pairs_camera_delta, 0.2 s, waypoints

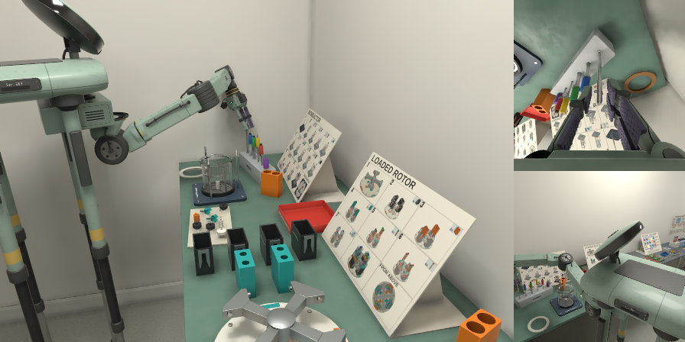R -44 -207 1729, 41 90 14, 46 -34 82, 25. Base. Camera 624, -3 -93 -36

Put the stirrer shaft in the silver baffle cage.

position x=+1 y=+21 z=+9 rotation rx=-0.2 ry=-0.1 rz=+0.3 | base forward=+0 left=+0 turn_left=+0.0
